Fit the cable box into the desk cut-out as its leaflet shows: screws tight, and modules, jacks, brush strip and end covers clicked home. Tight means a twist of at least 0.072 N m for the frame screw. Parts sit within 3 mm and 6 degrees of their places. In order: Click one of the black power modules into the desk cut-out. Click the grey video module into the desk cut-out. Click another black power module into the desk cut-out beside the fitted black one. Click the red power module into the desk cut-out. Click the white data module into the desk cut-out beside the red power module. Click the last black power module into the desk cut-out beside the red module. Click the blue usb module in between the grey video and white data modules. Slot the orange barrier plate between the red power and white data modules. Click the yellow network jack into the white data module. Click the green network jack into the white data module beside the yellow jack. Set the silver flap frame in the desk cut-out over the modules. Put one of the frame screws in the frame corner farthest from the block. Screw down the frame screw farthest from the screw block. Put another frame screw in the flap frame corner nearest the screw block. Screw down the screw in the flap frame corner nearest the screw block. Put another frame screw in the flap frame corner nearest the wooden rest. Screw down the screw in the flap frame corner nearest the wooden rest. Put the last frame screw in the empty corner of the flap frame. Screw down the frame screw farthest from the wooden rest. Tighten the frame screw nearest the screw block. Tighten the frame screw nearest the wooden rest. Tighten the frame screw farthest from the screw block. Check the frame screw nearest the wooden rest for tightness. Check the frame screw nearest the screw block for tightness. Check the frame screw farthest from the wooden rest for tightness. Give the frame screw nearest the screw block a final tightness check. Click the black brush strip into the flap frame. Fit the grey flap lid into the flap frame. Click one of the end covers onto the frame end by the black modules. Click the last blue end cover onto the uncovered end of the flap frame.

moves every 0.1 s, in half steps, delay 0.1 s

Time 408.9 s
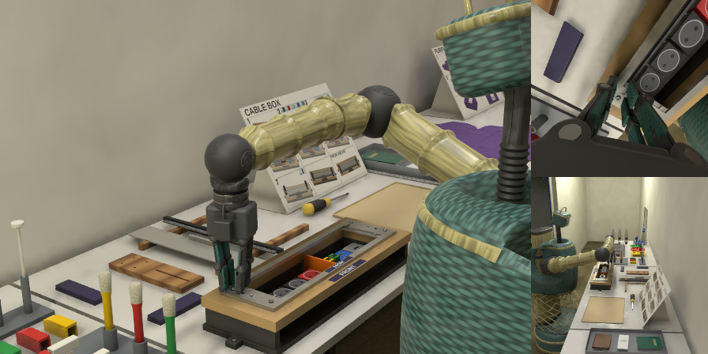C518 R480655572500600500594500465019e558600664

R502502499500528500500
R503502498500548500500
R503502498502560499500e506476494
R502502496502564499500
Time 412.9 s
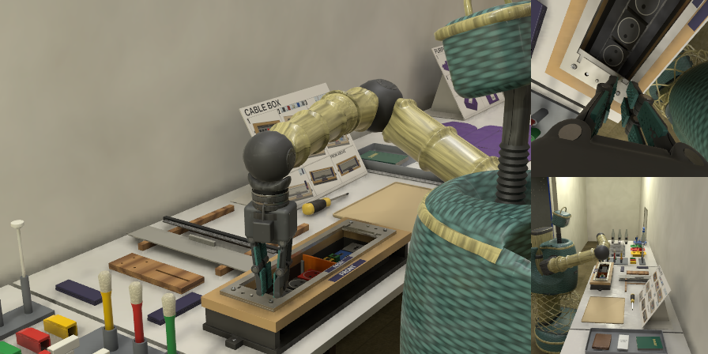C518 R497651559500600500594500466018e558596663

R500512500
R500514500
R500514500
R500510500
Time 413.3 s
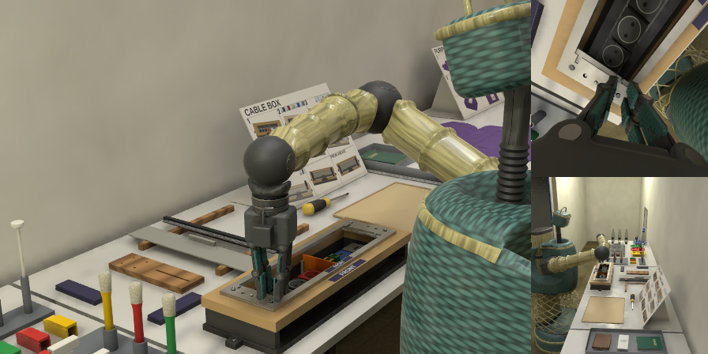C518 R497653559500600500594500466018e558597663

R500508500
hold
R499504498
hold
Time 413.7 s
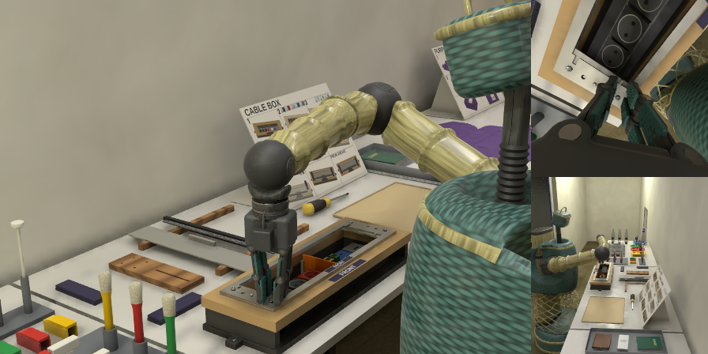C518 R497655559500600500594500466018e557598663

R500502500500500500482
R500500500500502500500
R502500499500508500500
R502500499500528500500
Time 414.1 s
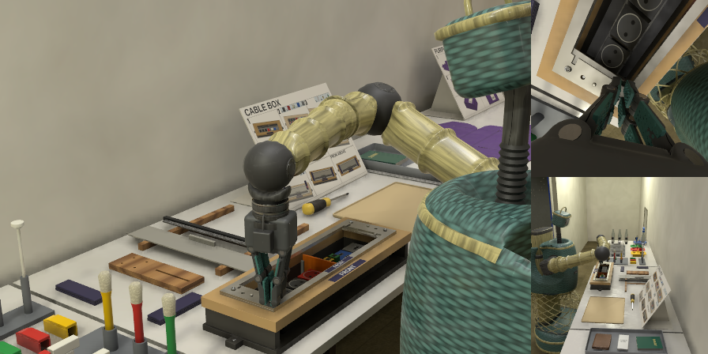C518 R497655559500600500593500464008e557598663

R503500498500548500500
R505500497502560499500e509468492
R505500497500562500500
R505500497500560500500
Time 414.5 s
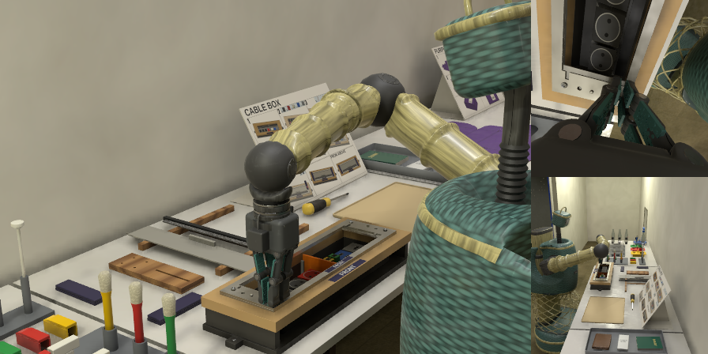C518 R498655558500600500570500429008e560591661

R504500495500556500500
R502500496502550499500e505474490
R502500496500542500500
R502500496500534500500
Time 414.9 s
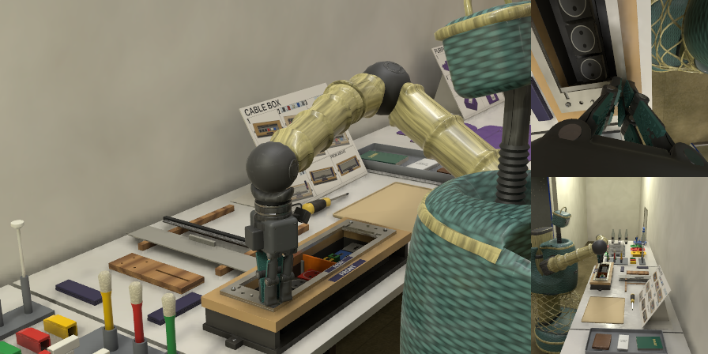C518 R498655557500600500539500408007e561585659

R503500498500526500500
R502500499500518500500
R502500499499510498500
hold
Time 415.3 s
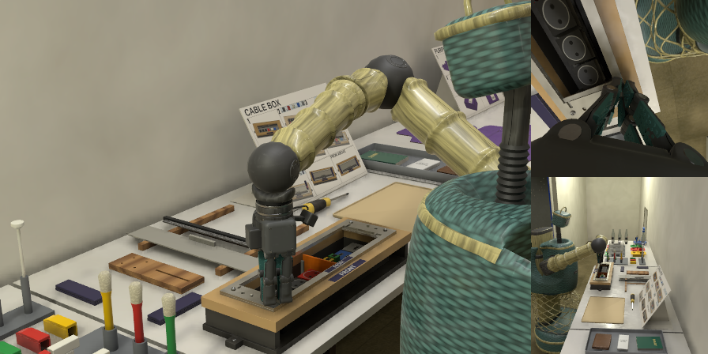C518 R499655557500600500525500403007e562582658

R502500499500502500500
hold
hold
R501500497502514499500
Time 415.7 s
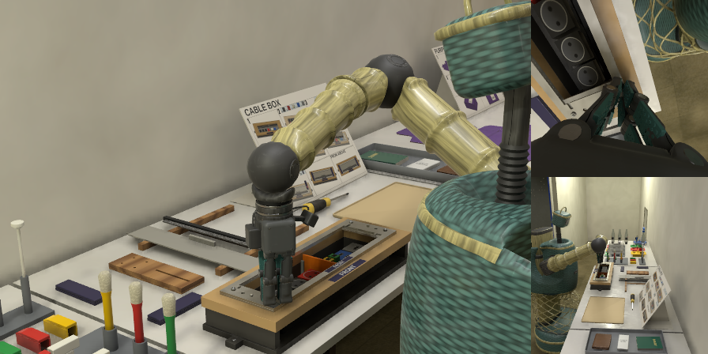C518 R499655557500600500523500403007e562582658

R502500496502530499500
R502500496500534500500
R501500497500530500500
R501500497500526500500
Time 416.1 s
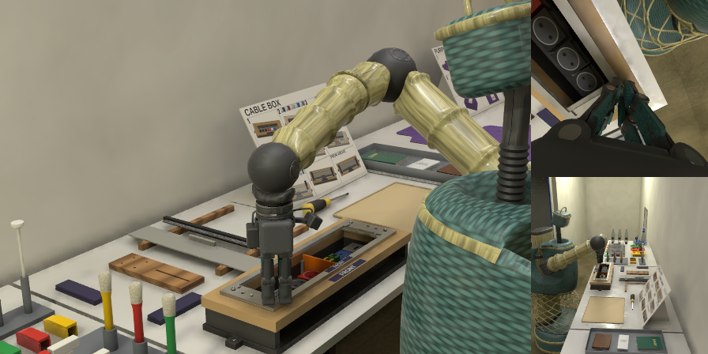C518 R499655556500600500503500400007e563578656

R501500497500522500500
R501500497500514500500
R499500498500508500500
hold
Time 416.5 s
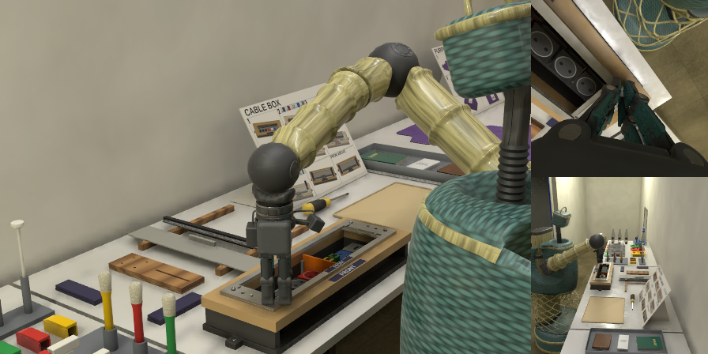C518 R499655556500600500490500401007e564575655

hold
R499498498500500500511
hold
hold
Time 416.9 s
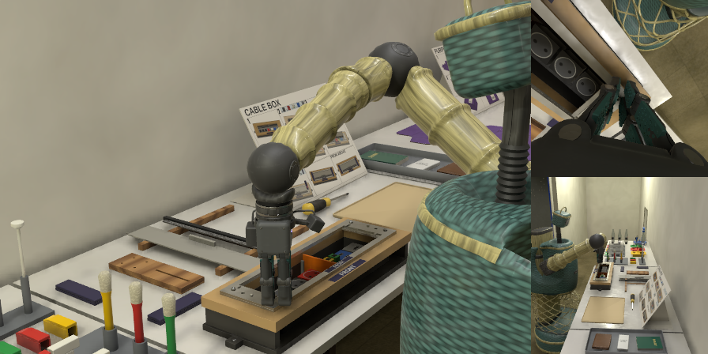C518 R499655556500600500489500401018e564575654

hold
hold
hold
R498482504500494500500e502506506
R493470507500484500500
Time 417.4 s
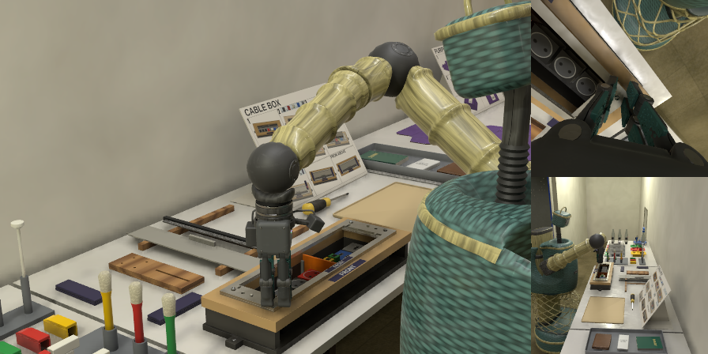C518 R499653556500600500491500400019e564575655

R482476513499464498500
R472488523499444498500
R462496533500426500500
R458500538498412501500
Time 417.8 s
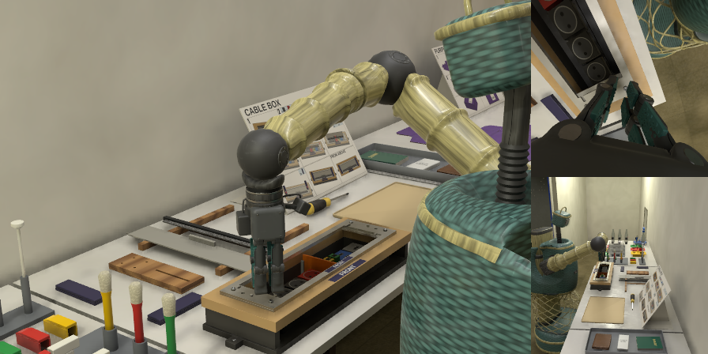C518 R493650561500600500531500405019e562583659

R455502538498410501500e483568525
R456502535500414500500e480562517
R462502529500424500500
R470502524501438502500
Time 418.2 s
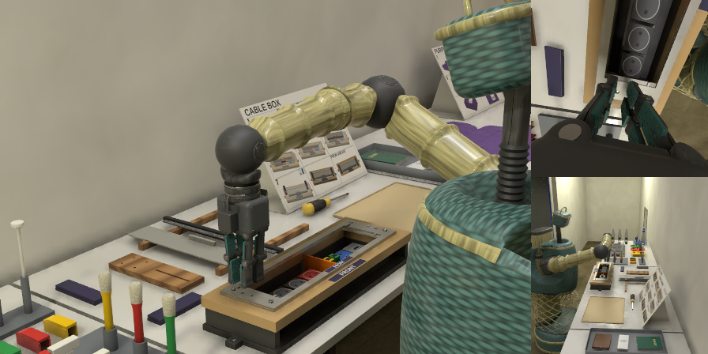C518 R483650569501600499582499443019e558596663

R480510517501456502500
R488520510500470500500
R493522507500484500500
R497518502
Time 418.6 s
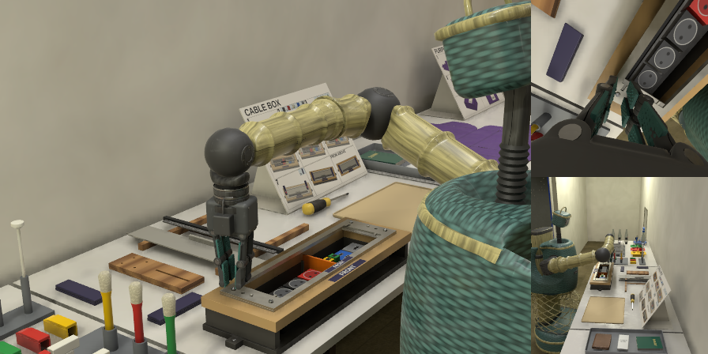C518 R480653572500600500594499465019e557601664

R500510500
hold
hold
R500500500500500500482
hold
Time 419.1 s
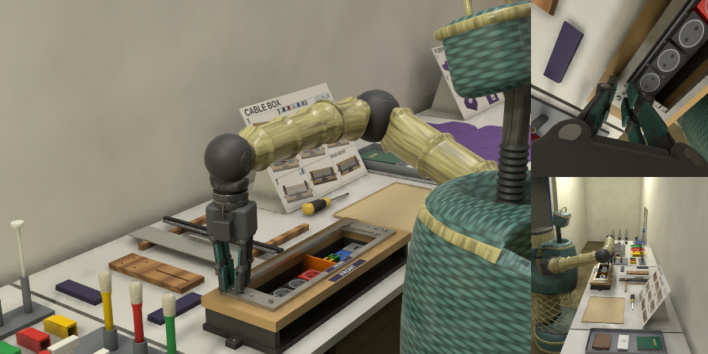C518 R480655572500600500594500465019e557602665

hold
R497500499
hold
R499500498500514500500
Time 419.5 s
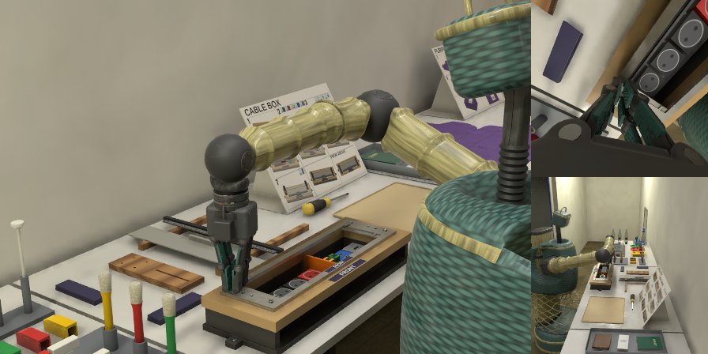C518 R480655572500600500594500465007e557602664

R501500497501528502500
R502500499501534502500e503490498
R502500499500534500500
R502500499500528500500
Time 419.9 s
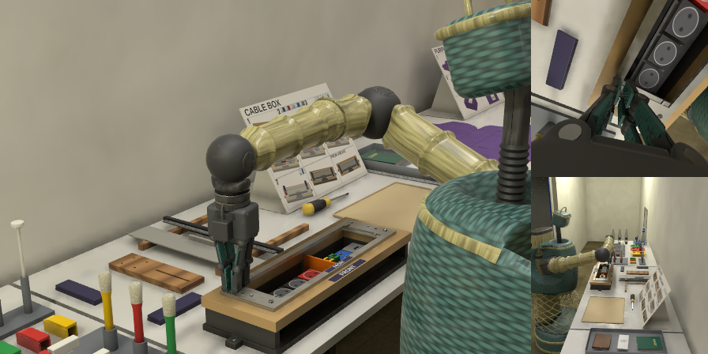C518 R481655572500600500585500448008e558600664

R500500500500522500500
R500500500500514500500
R500500500500508500500
hold
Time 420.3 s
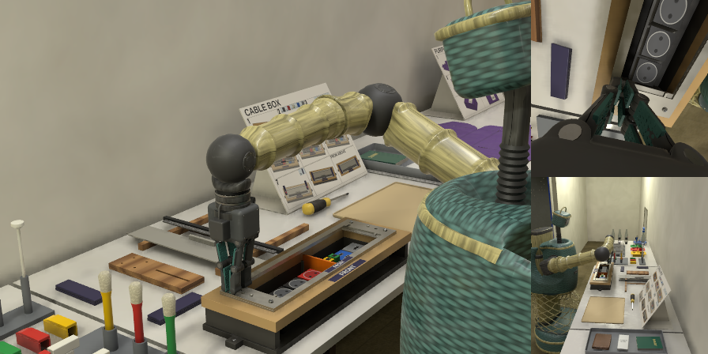C518 R481655571500600500578500437007e558598664

hold
R500500500500516500500
R501500497500528500500
R501500497502526499500
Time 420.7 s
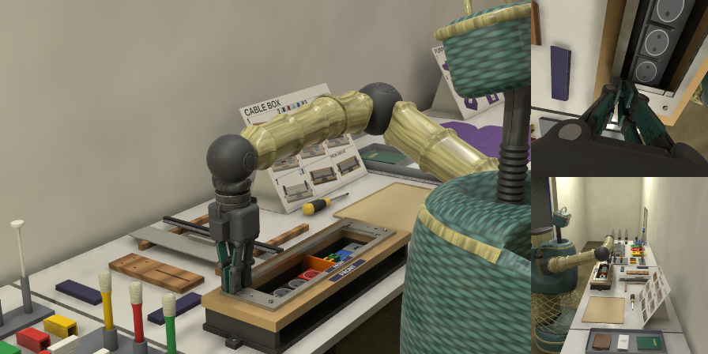C518 R481655571500600500574500433007e558598664

R500500500502520499500
R500500500500514500500
R500500500498508501500
hold
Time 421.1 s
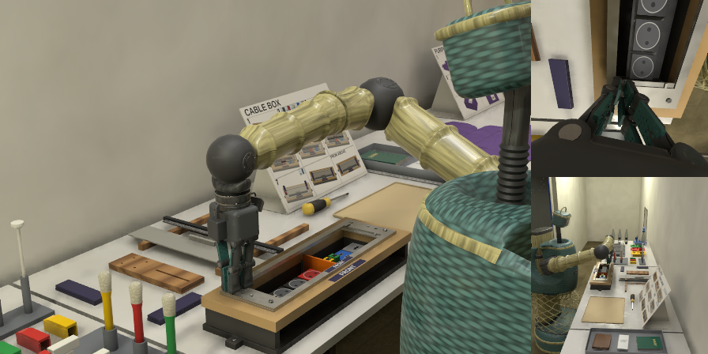C518 R481655571500600500562500422007e559595663

hold
R500500500502514499500
R501500497502526499500
R501500497501526502500e502492499
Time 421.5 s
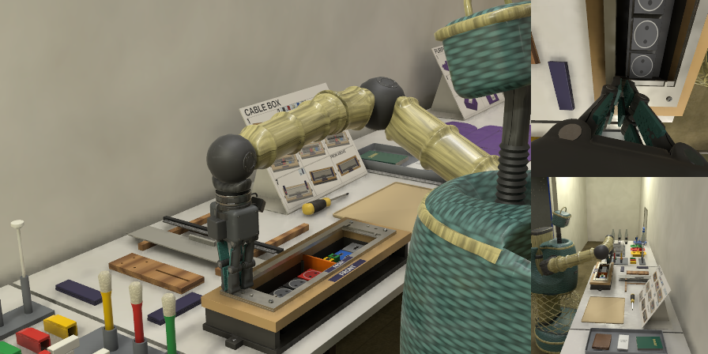C518 R481655571501600500558500419007e559594663

R502500499501520502500
R500500500500514500500
R500500500500508500500
R500500500500504500500
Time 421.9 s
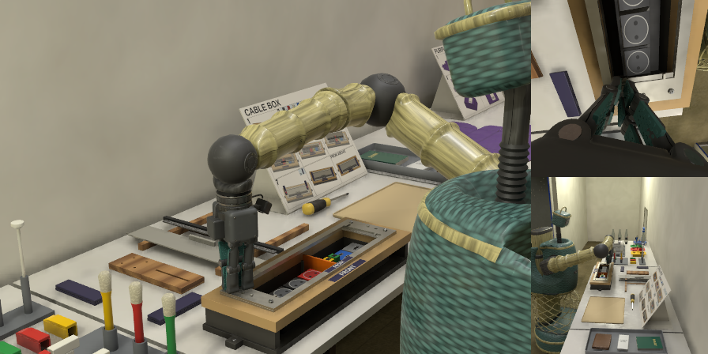C518 R481655571500600500545500411008e559593662

hold
hold
R500498500500502500511
hold
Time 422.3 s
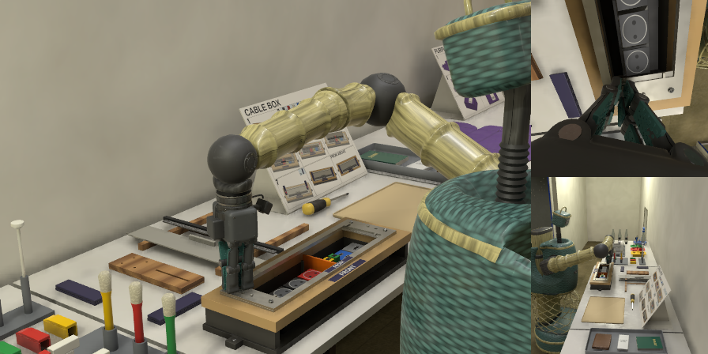C518 R481655571500600500544500410008e559593662

hold
hold
hold
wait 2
R500478504500496500500
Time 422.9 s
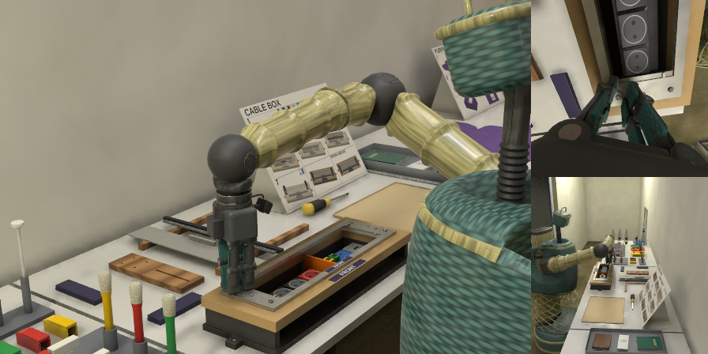C518 R481655571500600500543500410019e560592662

R502458511500490500500
R505458530500478500500
R510470553500462500500
R514484579499446498500
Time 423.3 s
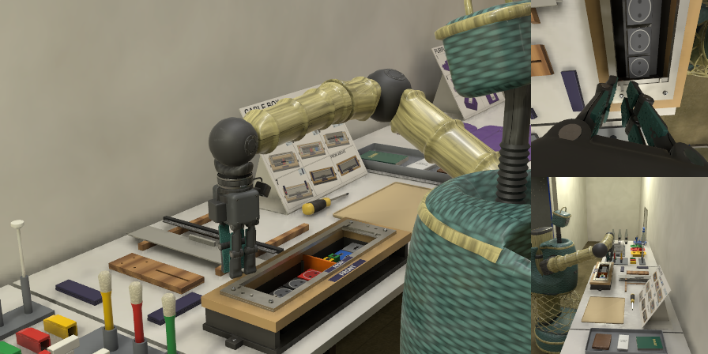C518 R482646577500600500559500419019e565592666

R517498594499434498500e552552552
R515506599500428500500e555560553
R518508600500426500503e557556549
R518506600500428500503e558550544
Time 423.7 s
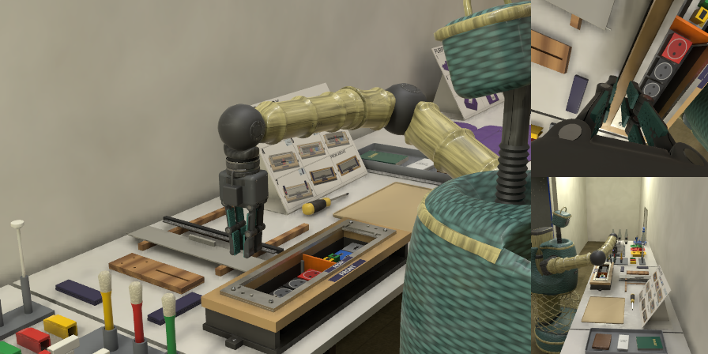C518 R486647599500600500592500460019e577604677

R518504600500428500500e557546537
R518506600502428499500e558536532
R518506600502428499500e564502523
R518504600500426500500e565500520
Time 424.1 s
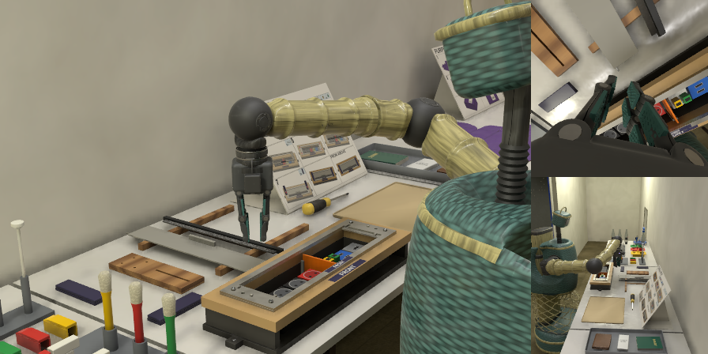C518 R489648619500600500600500507022e587611683

R517502598500428500500e558512520
R515506595500432500500e553498514
R514504586500436500500e551492510
R515502569501448502500
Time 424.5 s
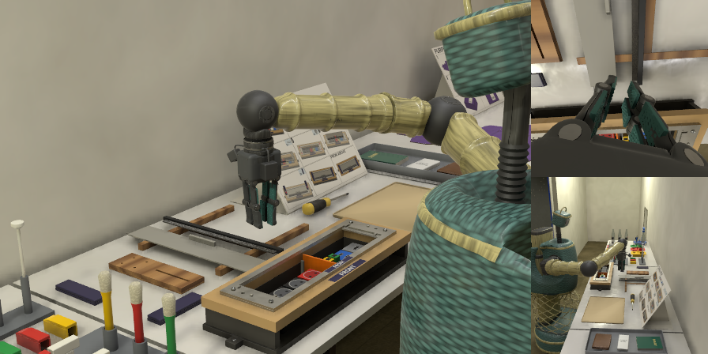C518 R493649641500600499582500557022e600611688

R511502555503460501500
R505502537502472499500
R501500521502482499500
R501500509
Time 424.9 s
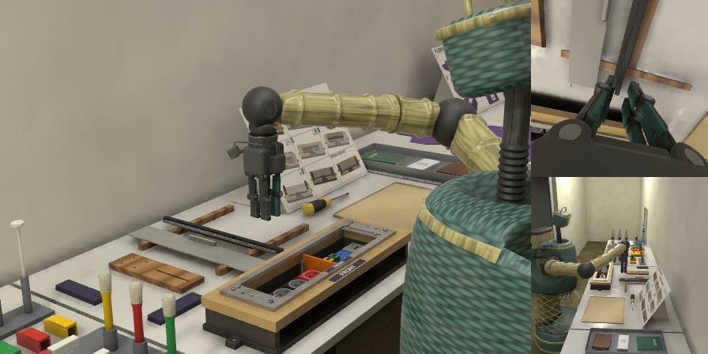C518 R495649652500600500562500578022e607613690

R501500502500498500500
hold
hold
R500500500
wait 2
R482506513
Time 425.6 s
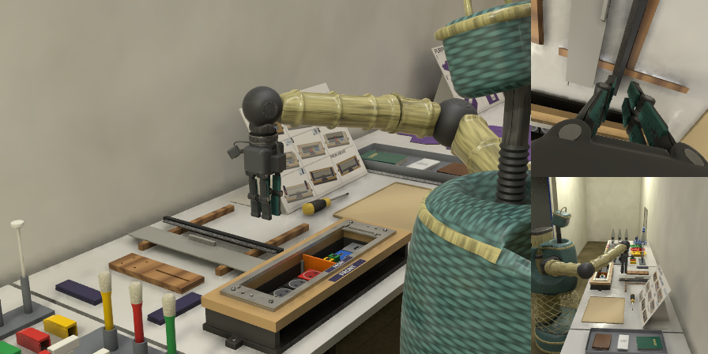C518 R495650652500600500562500579022e607613690

R463512528
R442522543
R430526554e448520493
R426526559501502502500
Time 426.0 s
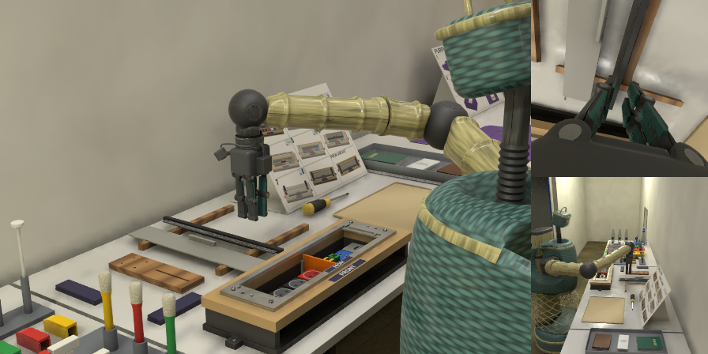C518 R483654661501600499562500579022e599616688

R428526558
R440528547
R452532537
R469538526
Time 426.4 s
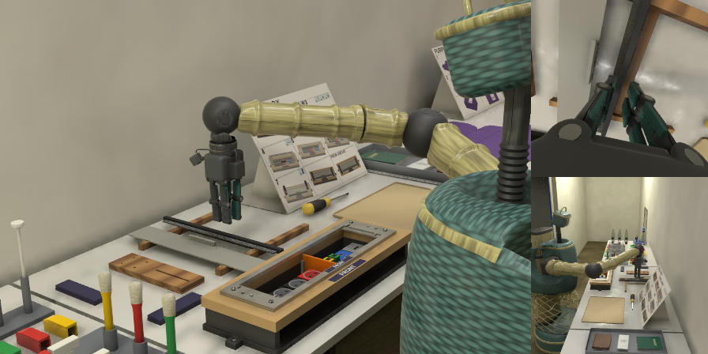C518 R470660672501600499562500578022e588619686

R482540513
R493534507
R497524502
R499512498
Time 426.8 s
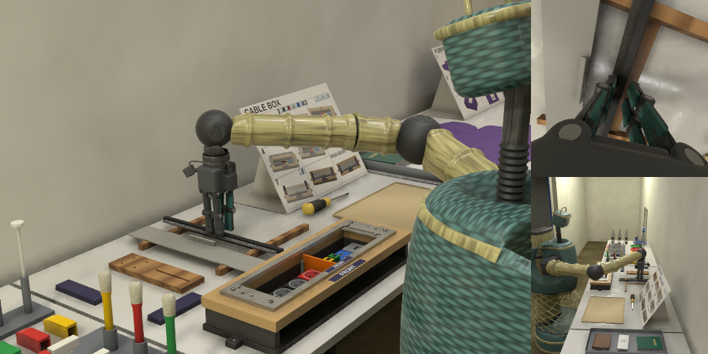C518 R467668674500600500562500578022e587622686

hold
R500500500
R500500500500500500479
hold
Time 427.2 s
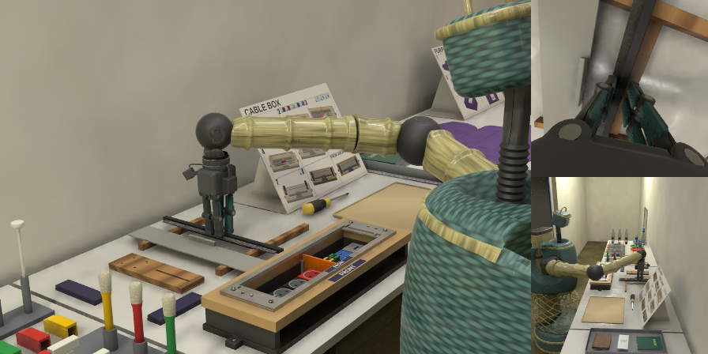C518 R467668674500600500562500578022e587623686

hold
hold
hold
hold
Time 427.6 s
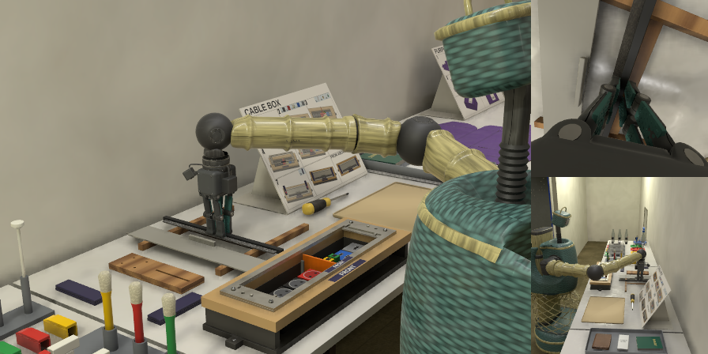C518 R467668674500600500562500578011e587623686

R502476499
R504452495500504500500e498482497
R512432481500512500500e502472496
R519428467500518500500e508466497
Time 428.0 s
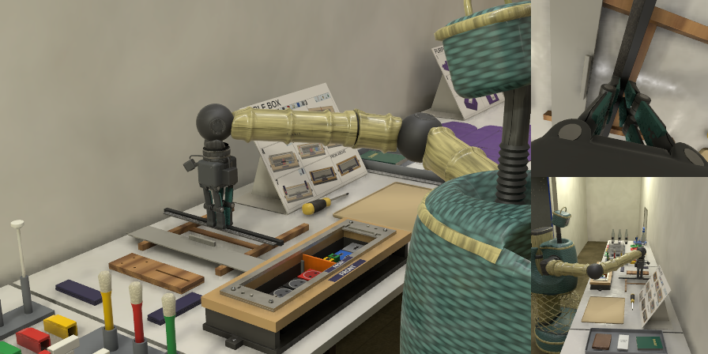C518 R468661673500600500564500577011e587621685

R529436453500526500500
R536454444499532498500
R538466440499534498500
R539468438499536498500
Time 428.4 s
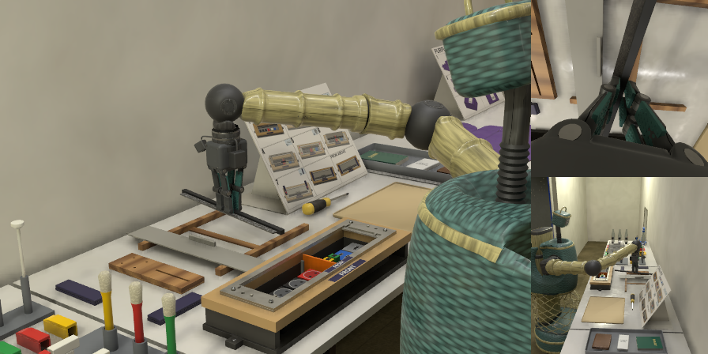C518 R475649662500600500579500561011e591613685

R542472436499536498500
R544476439500536500500
R545486441500536500500
R548492441499536498500e525488503
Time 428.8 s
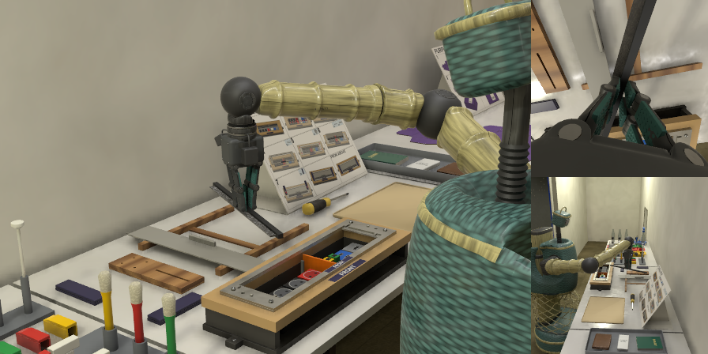C518 R486643647499600501594500534011e598606686

R553502441499536498500e529494505
R554508443499536498500
R555508441497536499500
R554508440497536499500
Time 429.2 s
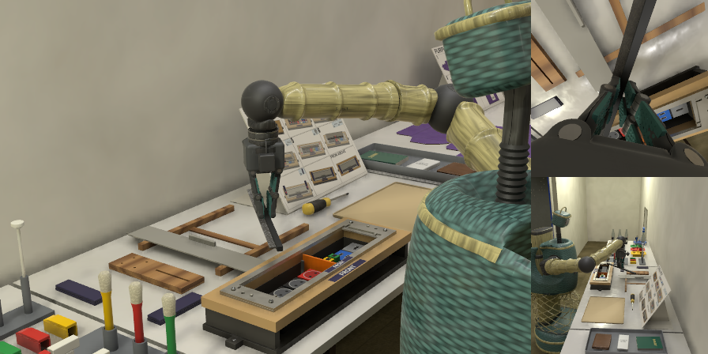C518 R496644636500600501599500511011e603604686

R553508441499534498500
R551506439499536498500e521484499
R550500437500536500500e519482497
R549498436500536500500e516478495
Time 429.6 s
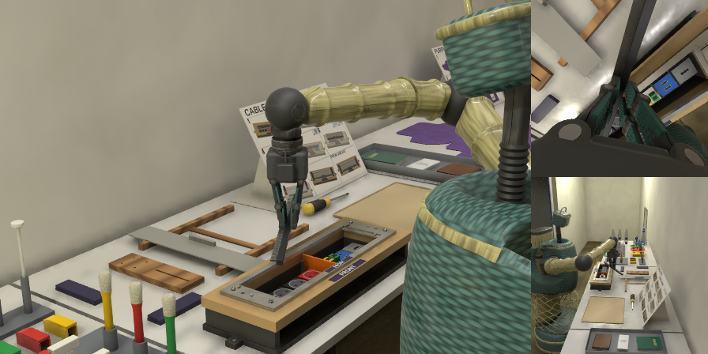C518 R508645623500600501599500483011e609600686

R548496434499536498500e515472493
R547496435499536498500
R544496439497534499500
R542496443497532499500
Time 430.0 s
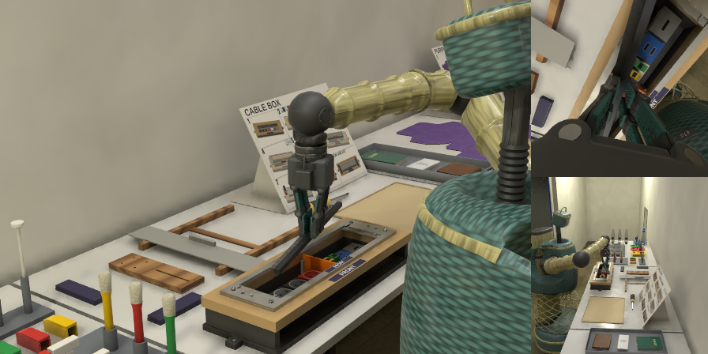C518 R520644607500600501589500455011e613591684

R536498452499526498500
R527504460499520498500
R518516472500514500500e496496498
R513526483500510500500
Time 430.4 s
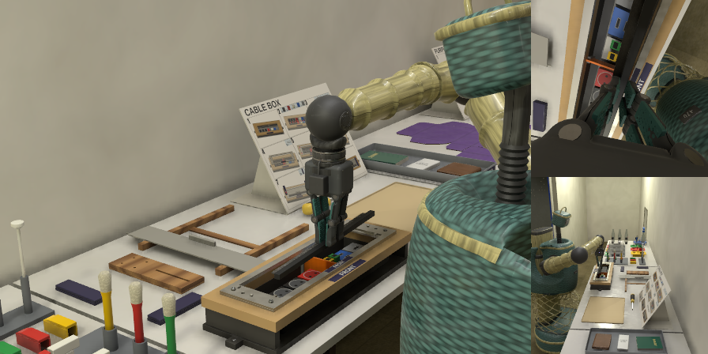C518 R526645599500600500581500441011e614587682

R506526491
R502520496
R501512497
hold
